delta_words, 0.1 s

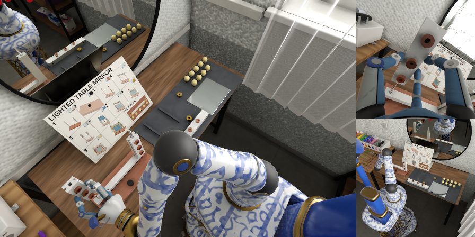R -300 681 128, -85 1 53, 53 -1 85, 41, tips 0 -34 147, 19 17 144, -19 17 144. Base. Camera 905, 0 86 51, 100 0 0

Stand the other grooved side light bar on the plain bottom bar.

R right 1 down 44 near 1 tipaway 0 close 15t500513496i498493498m502494499 B500500500
